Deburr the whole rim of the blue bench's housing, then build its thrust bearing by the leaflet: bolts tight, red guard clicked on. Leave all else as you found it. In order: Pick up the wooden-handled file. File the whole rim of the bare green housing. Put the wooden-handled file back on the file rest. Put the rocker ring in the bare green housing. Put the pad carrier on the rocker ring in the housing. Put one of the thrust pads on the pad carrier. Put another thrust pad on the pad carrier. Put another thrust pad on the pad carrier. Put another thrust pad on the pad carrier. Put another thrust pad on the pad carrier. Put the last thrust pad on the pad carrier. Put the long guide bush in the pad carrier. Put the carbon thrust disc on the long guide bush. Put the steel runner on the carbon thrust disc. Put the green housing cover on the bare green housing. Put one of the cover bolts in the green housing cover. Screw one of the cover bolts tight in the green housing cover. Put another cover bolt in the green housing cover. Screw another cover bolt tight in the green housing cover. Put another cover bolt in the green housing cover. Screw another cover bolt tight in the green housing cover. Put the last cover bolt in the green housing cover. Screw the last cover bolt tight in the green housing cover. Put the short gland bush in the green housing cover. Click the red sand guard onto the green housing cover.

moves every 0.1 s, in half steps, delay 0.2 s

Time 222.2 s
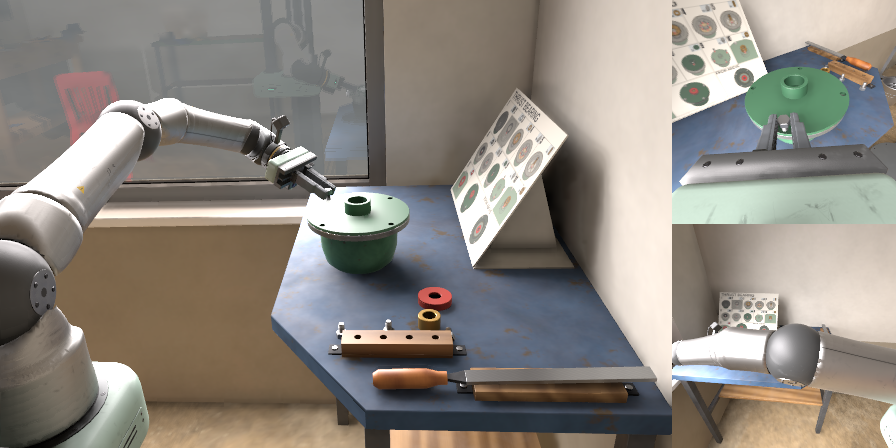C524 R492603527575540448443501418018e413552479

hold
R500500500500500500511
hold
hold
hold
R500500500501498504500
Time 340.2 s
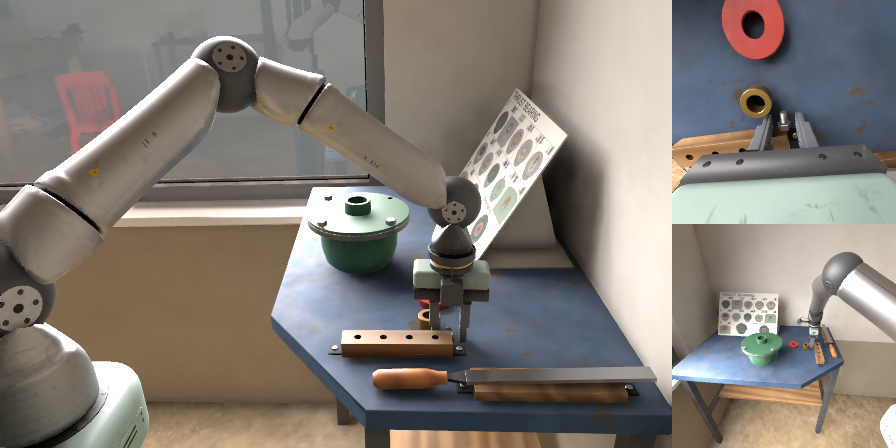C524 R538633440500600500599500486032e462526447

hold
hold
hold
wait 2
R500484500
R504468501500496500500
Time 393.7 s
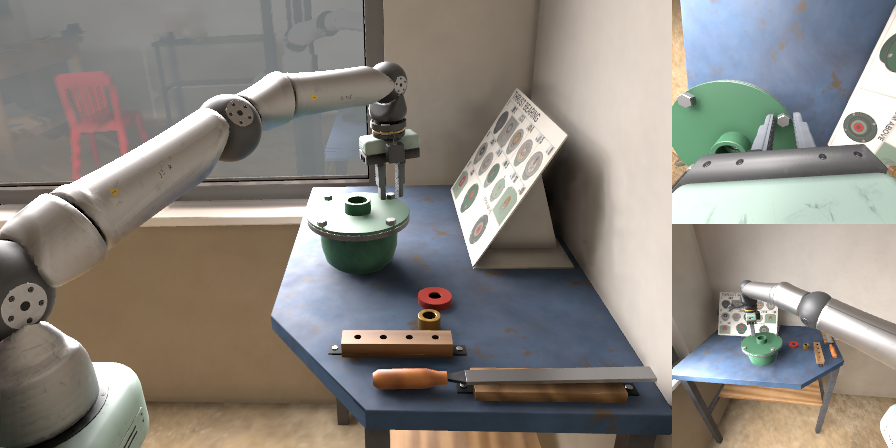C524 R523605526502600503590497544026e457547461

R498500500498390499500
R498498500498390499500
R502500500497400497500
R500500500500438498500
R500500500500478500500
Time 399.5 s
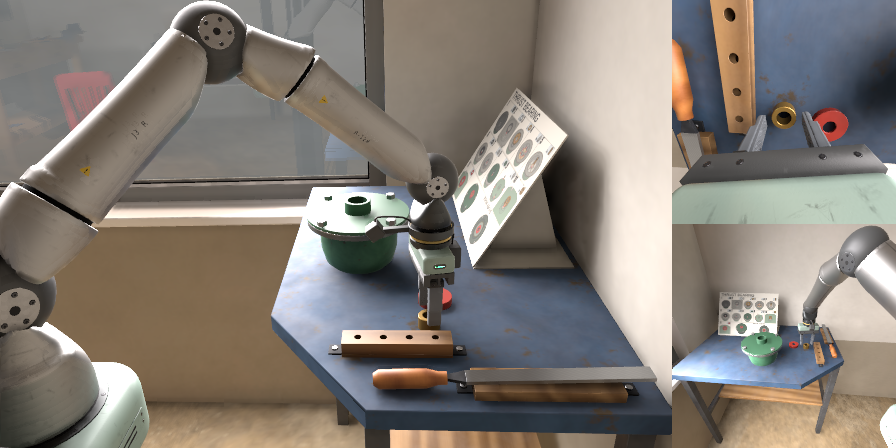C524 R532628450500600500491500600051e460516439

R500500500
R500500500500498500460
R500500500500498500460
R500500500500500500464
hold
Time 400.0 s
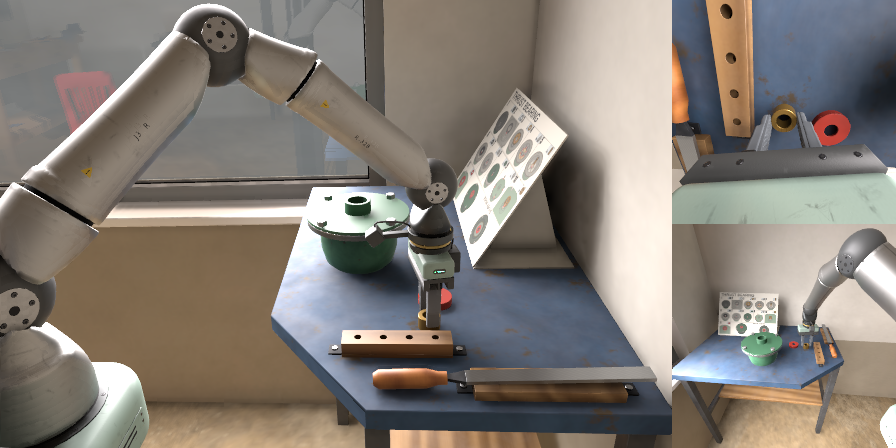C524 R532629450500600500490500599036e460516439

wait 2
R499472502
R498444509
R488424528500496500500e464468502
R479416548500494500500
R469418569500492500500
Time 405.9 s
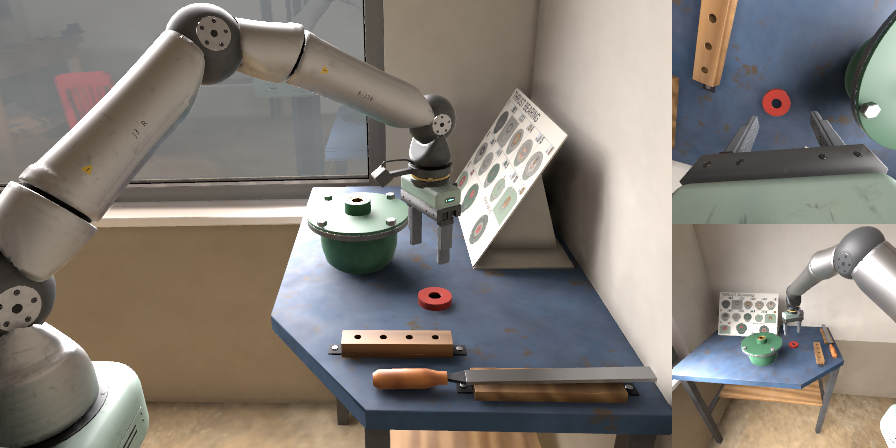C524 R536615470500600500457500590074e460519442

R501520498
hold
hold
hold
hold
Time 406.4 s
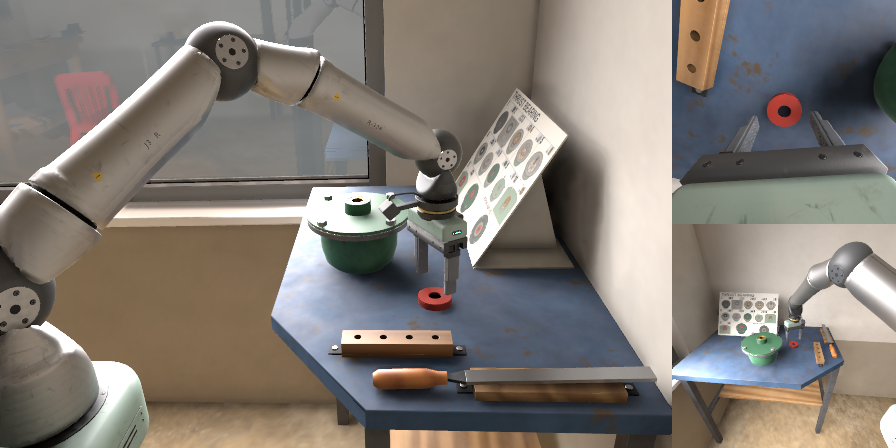C524 R537623468501600500457501590074e461522443

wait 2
R500516500502500501500
R500532502
R500536500
R500530500
R500526500
R500520500
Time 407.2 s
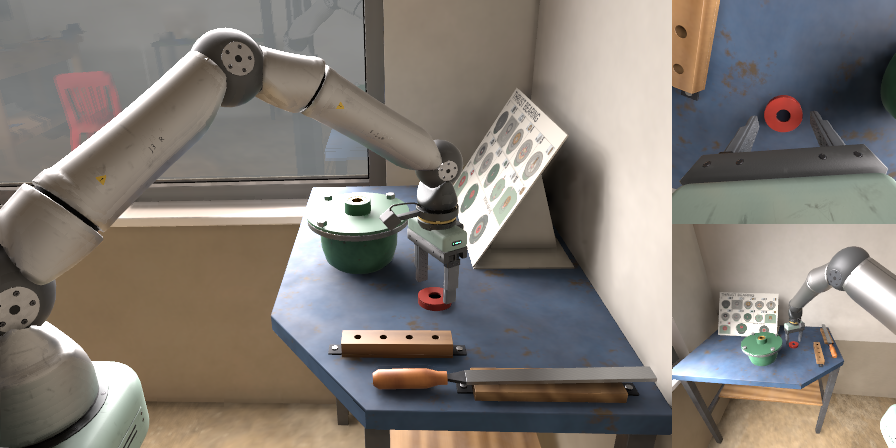C524 R537629469500600501457499590074e464525444

R500512500
hold
hold
R500500500500498500460
R500500500500498500460
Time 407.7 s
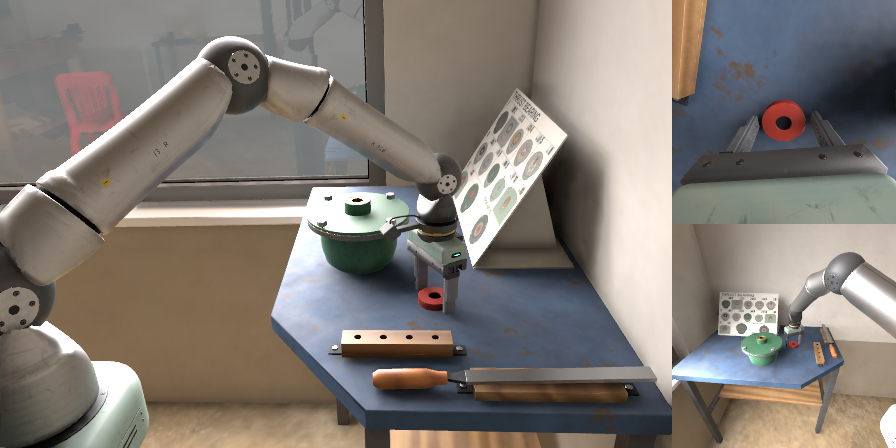C524 R537633469500600501457499590074e464526444

R500500500500500500460
R500500500500500500490
R500500500500500500490
R500500500500500500490
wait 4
R500474500
R497446503
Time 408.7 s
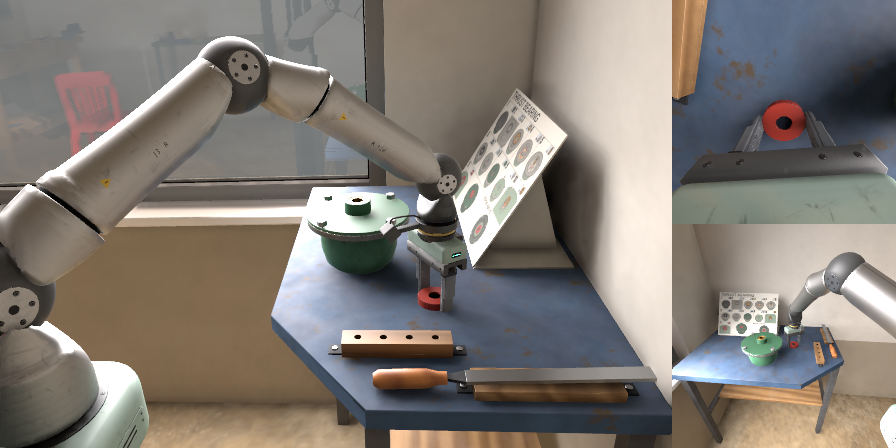C524 R537633469500600501457499590059e464526444

R491420512e471464499
R483408523
R472406537
R464412548
R457422560
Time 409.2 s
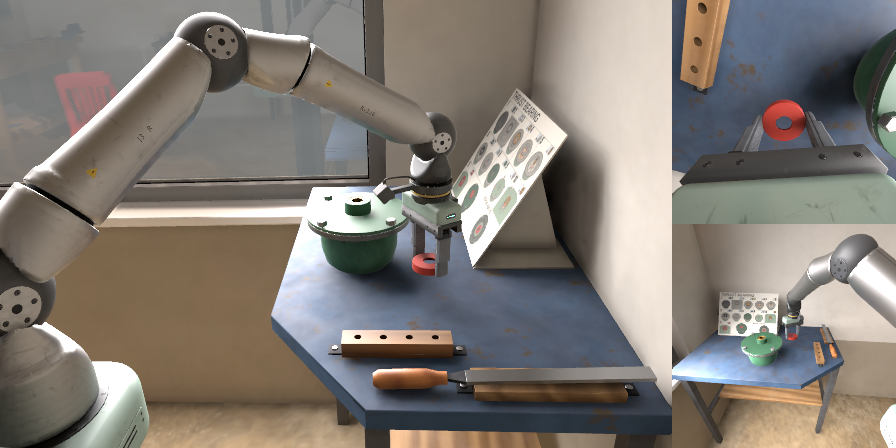C524 R533612474500600501456499590059e456516443

R452432565
R447442570
R442452577
R439464582500498502500
R439476580
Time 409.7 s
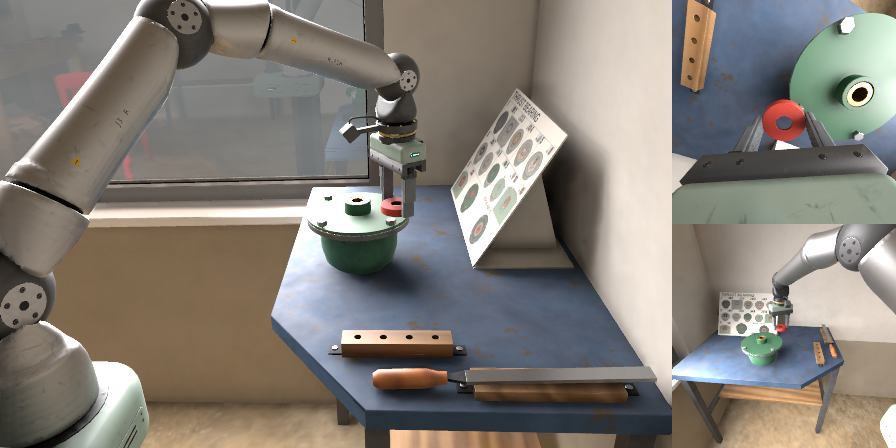C524 R519594492500600501457500590059e445511446

R443496573
R453516562
R471528542
R486530520
R496520507
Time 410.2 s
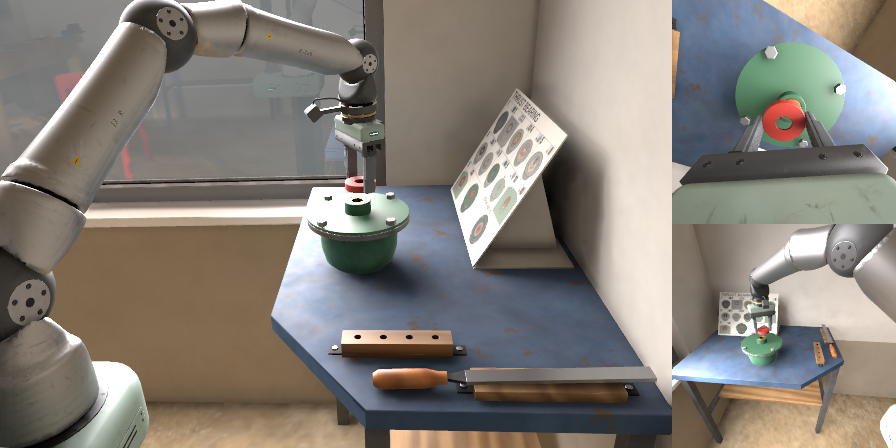C524 R506594510499600500456499590059e439514453

hold
hold
hold
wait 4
R500508498
R500514498
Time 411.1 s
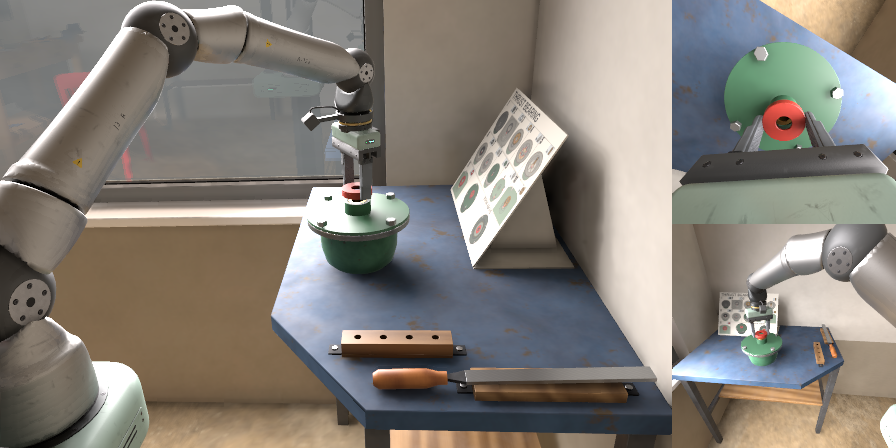C524 R505597511499600501456499590059e439515454

R500518500501500498500
R500516500
R498514500500500500500
R500514500
hold
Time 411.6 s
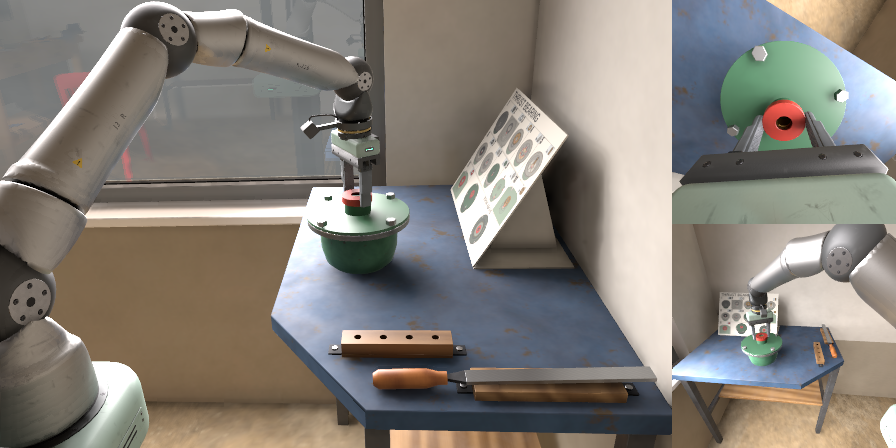C524 R505601511500600501456499590059e439515454

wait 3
R500502500
hold
hold
R500508498
R500516498
R500520500
R500526500
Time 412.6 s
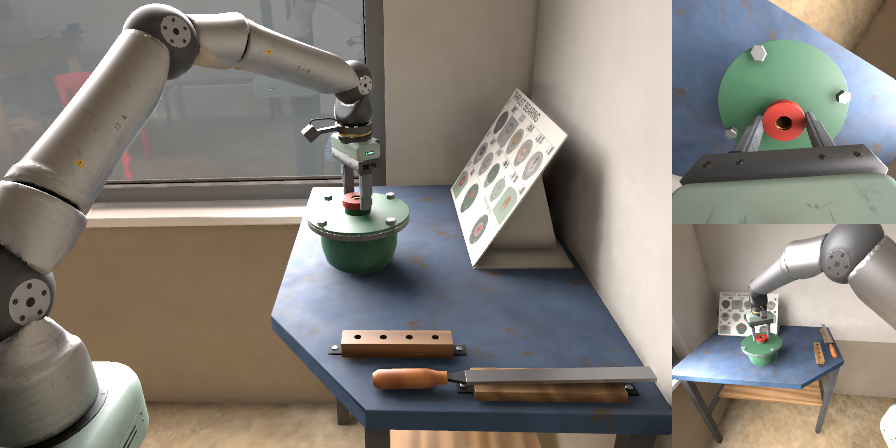C524 R505602511500600501456499590059e439516455

hold
hold
hold
R498514499
R498504499
R498498499
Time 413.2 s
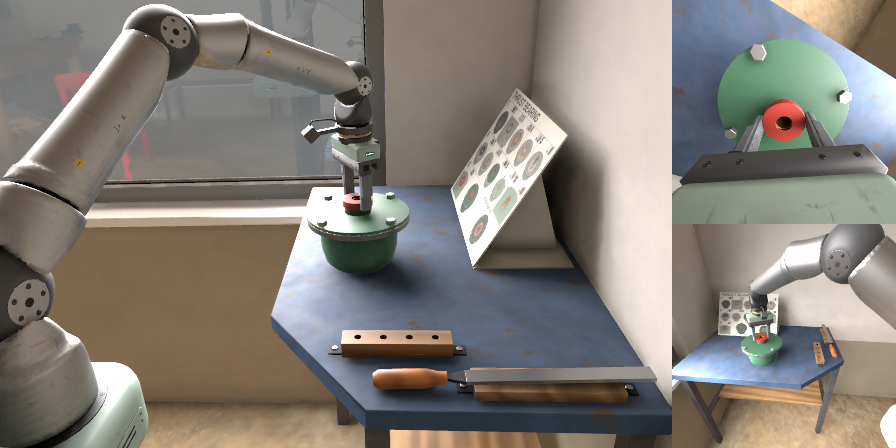C524 R505602511500600502456499590059e439516455

R498494499
hold
hold
R498494499500500500511
hold
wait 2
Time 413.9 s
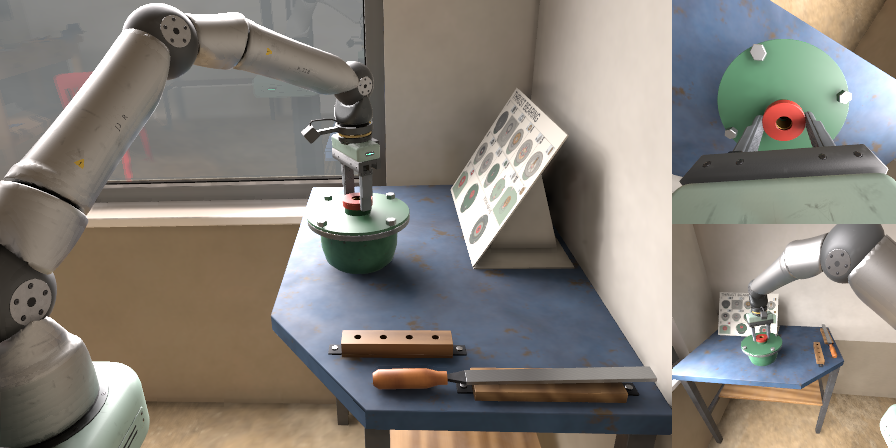C524 R505602511500600502456499590070e439515454

hold
hold
R500476500
R497450497
R485434479
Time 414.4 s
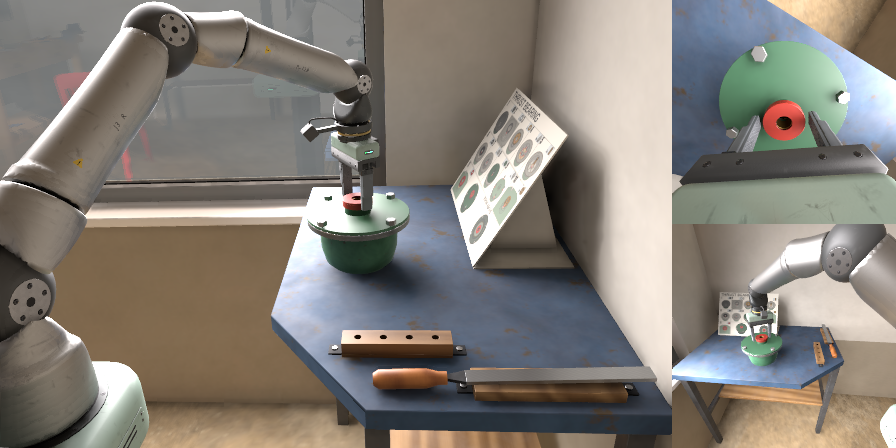C524 R505599511500600501456499590070e439515454

R468434460e462446468
R454436443
R443442431
R439450424
R436456423
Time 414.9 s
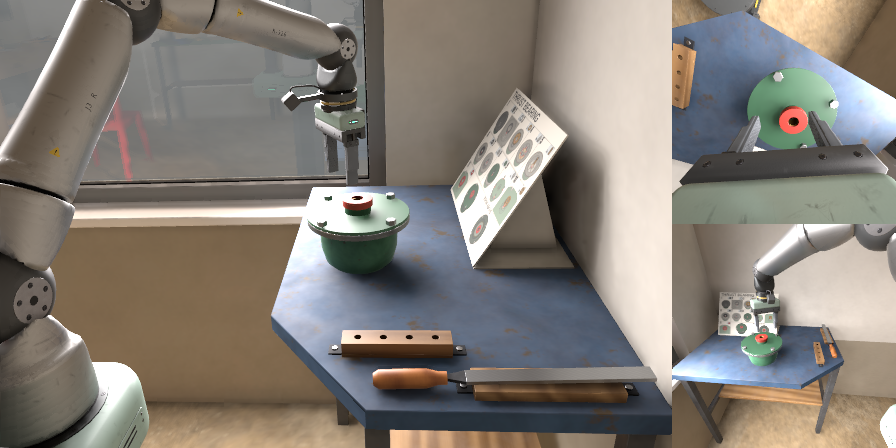C524 R495582499501600502456499590070e428498442

R439462426
R447468430
R459478448
R471486466
R486494483
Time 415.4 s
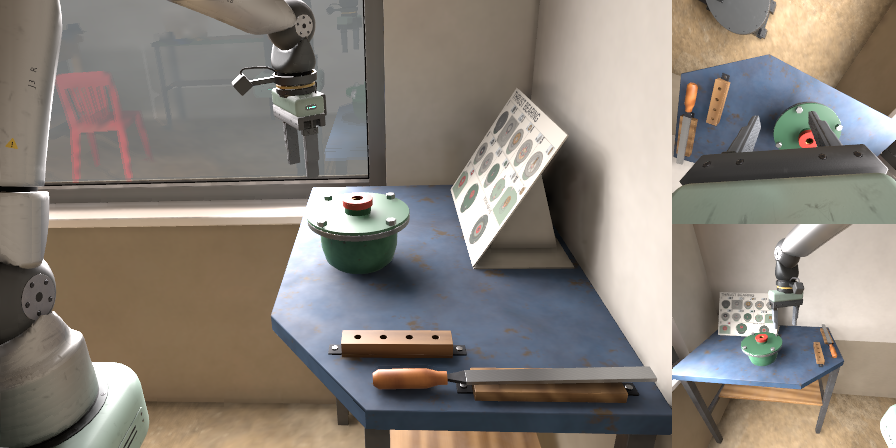C524 R480572480501600502456498590070e416484422

hold
R500500500499500502500
hold
hold
hold
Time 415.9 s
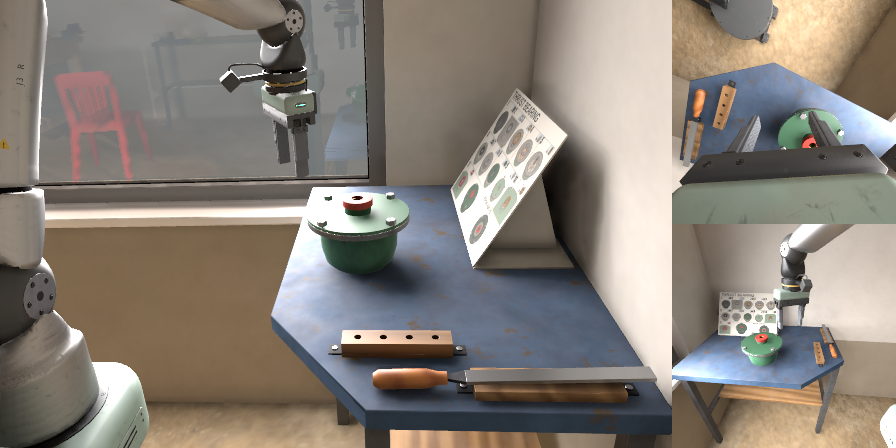C524 R478571478500600501456499590070e415483419

hold
hold
hold
hold
hold
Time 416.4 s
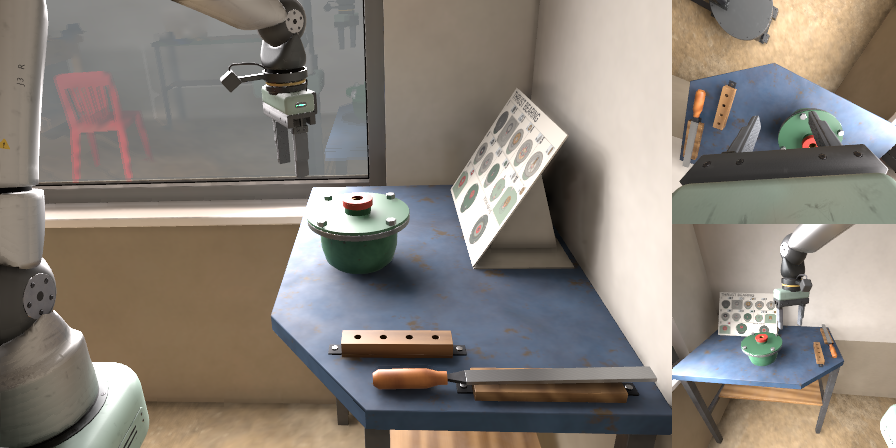C524 R478571478500600501456499590070e415483419

hold
hold
hold
hold
hold
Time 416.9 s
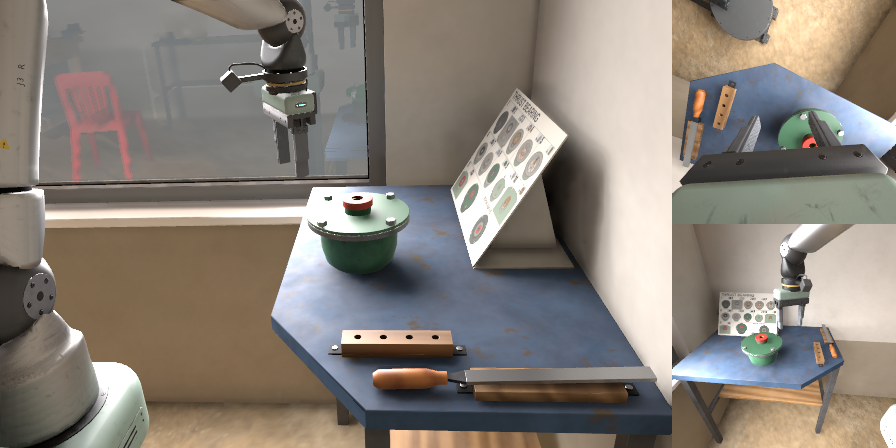C524 R478571478500600501456499590070e415483419

done
